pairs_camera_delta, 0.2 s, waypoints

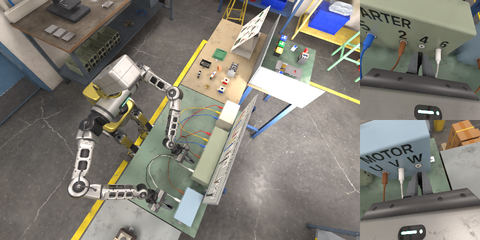R -59 495 971, 67 60 43, -45 80 -40, 12. L 73 262 1086, 67 61 43, -46 79 -40, 13. Base. Camera 1154, 5 -43 -90

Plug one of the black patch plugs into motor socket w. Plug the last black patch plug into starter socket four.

R: position x=+1 y=+0 z=+0 grip=-12 | L: position x=+0 y=+0 z=+0 rotation rx=+0.0 ry=+0.1 rz=+0.2 grip=-12 | base forward=+0 left=+0 turn_left=+0.0
